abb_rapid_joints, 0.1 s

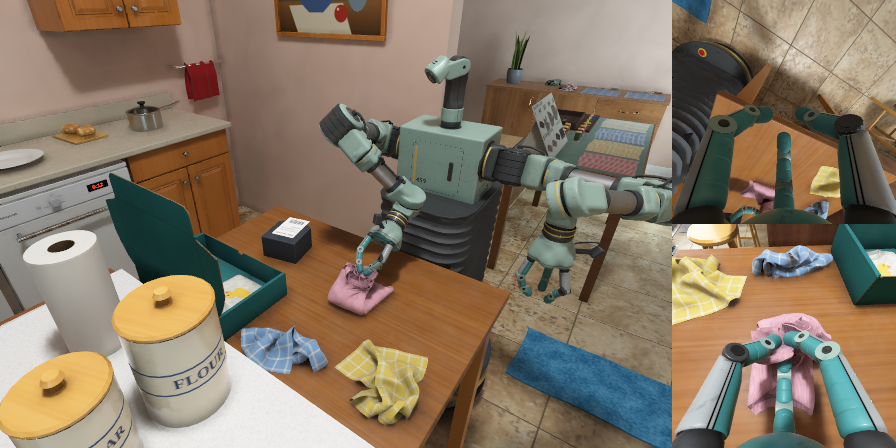R joints 115 -4 -127 125 -164 103 52, 502 6 84, 82 -6 -56, -34 -85 -41, 9, tips 0 -12 148, 12 1 148, -11 7 144. L joints 107 77 -94 120 -123 123 60, 373 400 120, 0 0 -100, 51 86 0, 30, tips 0 23 146, 20 -12 146, -20 -12 147. Torso joints 253. Base. Camera 1215 463 710, -69 -53 -50, -61 80 -1
T_ROB_R: MoveAbsJ [115.4,-4.4,-127.3,125.1,-164.0,103.4,52.0], vmax, fine, tool0;
T_ROB_R: g_MoveTo 8.6;
T_ROB_R: Set_thumb [0.0,-11.8,148.0];
T_ROB_R: Set_index [11.7,1.1,147.8];
T_ROB_R: Set_middle [-11.2,7.1,144.5];
T_ROB_L: MoveAbsJ [107.0,76.7,-93.7,119.6,-123.1,122.8,60.5], vmax, fine, tool0;
T_ROB_L: g_MoveTo 30.2;
T_ROB_L: Set_thumb [0.0,23.2,146.2];
T_ROB_L: Set_index [19.8,-11.6,146.4];
T_ROB_L: Set_middle [-20.0,-11.6,146.6];
Set_torso [253.2];
Set_base [0.0,0.0,0.0];

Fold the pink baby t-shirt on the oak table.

T_ROB_R: MoveAbsJ [116.7,-11.5,-133.1,126.9,-164.5,103.7,62.5], vmax, fine, tool0;
T_ROB_R: g_MoveTo 0.0;
T_ROB_R: Set_thumb [0.0,-7.5,146.8];
T_ROB_R: Set_index [6.9,3.7,146.5];
T_ROB_R: Set_middle [2.9,-1.9,136.0];
T_ROB_L: MoveAbsJ [107.1,76.7,-93.7,119.6,-123.1,122.9,60.5], vmax, fine, tool0;
T_ROB_L: g_MoveTo 29.9;
T_ROB_L: Set_thumb [0.0,23.3,146.2];
T_ROB_L: Set_index [19.0,-11.1,147.2];
T_ROB_L: Set_middle [-19.7,-11.0,146.7];
